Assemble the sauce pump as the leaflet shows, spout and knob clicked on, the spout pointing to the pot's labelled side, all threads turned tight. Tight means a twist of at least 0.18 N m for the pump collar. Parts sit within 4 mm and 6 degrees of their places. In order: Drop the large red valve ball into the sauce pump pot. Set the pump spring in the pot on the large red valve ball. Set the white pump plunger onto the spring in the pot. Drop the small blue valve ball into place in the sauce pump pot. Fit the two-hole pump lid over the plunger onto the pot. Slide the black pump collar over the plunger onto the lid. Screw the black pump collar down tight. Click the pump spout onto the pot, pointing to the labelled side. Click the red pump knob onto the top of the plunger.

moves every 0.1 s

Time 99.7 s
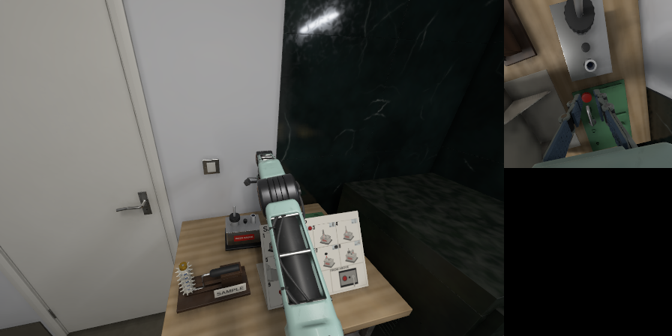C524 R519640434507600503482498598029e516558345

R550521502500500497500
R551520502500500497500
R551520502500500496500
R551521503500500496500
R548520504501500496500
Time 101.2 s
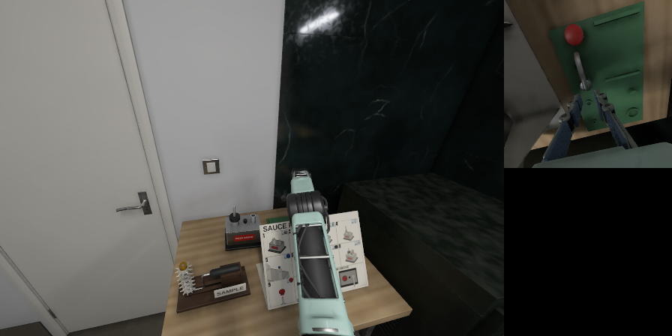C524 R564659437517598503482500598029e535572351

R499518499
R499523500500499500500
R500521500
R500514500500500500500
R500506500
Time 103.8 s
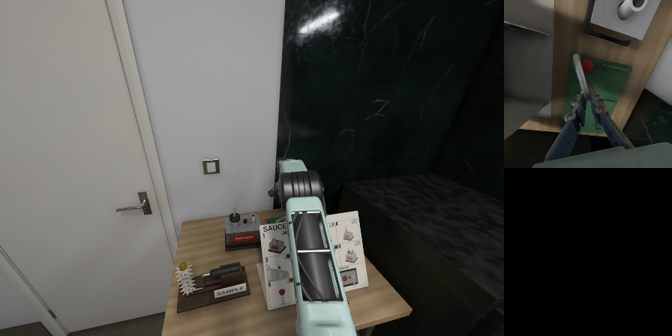C524 R542643436513598512435500576012e527553343

R473484500499482500500
R472485500500482501500
R473485500500481501500
R473486499500481500500
R473486500500481500500
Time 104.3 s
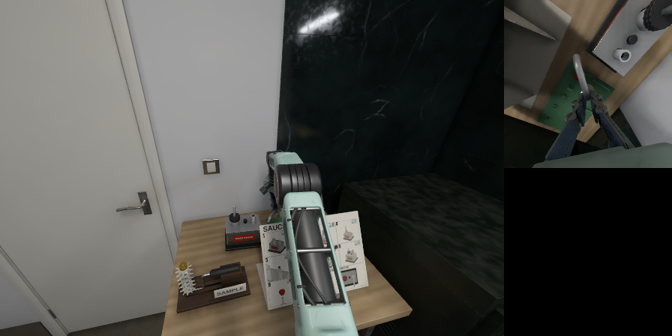C524 R527634436508598515412500548012e524547340

R473488500500482500500
R473490500500482501500
R473492500500481501500
R473494500500481500500
R473495499500482500500
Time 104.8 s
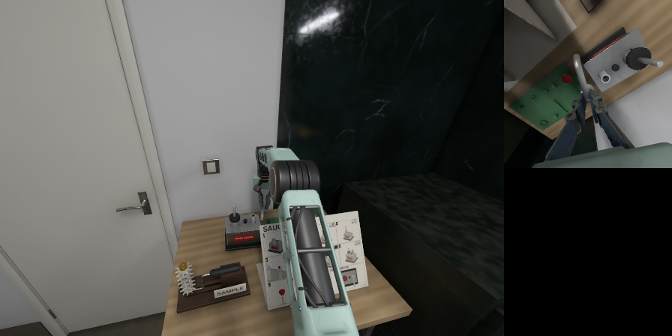C524 R512629436502598517401500514012e521544338

R473497499500482500500
R476499500500483500500
R481500500500487500500
R487500500500491501500
R493500500500495501500
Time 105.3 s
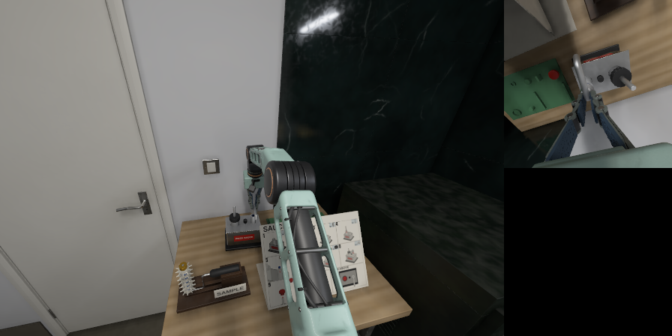C524 R500629435498598518401500486012e519545338

R498500500
hold
hold
R501502501500500499500
R501505502500499499500
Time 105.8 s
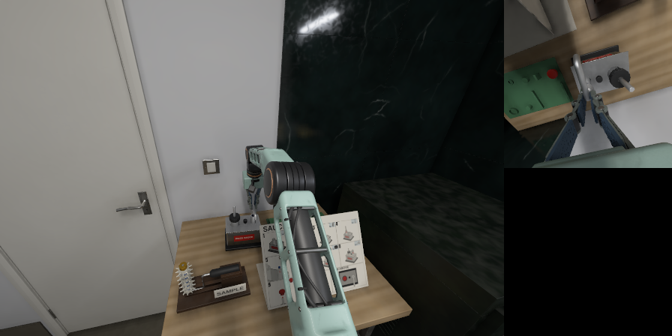C524 R500629436498598517401500485012e519546339

R500509502
R500511501
R500513500
R500513499
R500510499
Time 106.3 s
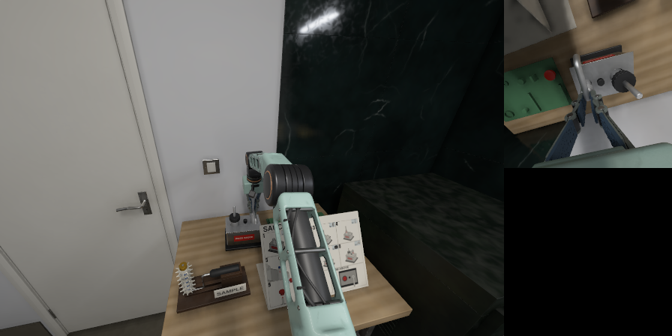C524 R500635436498598518401500484012e519548340

R500507500
hold
hold
R501503500
R501499500
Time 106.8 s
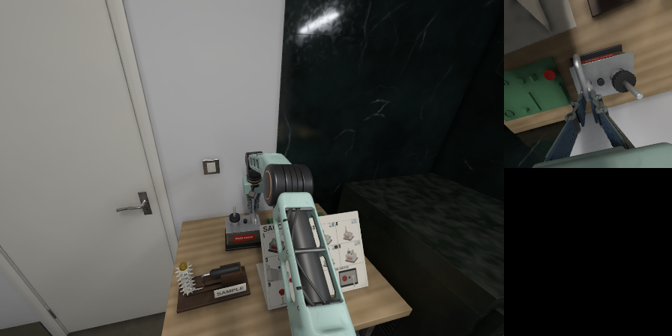C524 R500635436498598518401501484012e519548340

hold
hold
R500499500
hold
R500501501
R500503500
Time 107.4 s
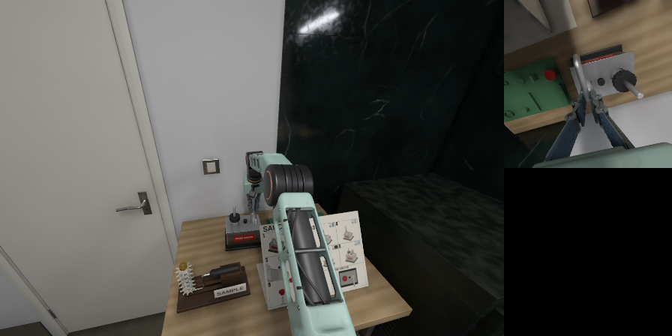C524 R500636436498598517401500484012e519548340

R500505500
R500504500
hold
hold
R500500500
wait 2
R500503500
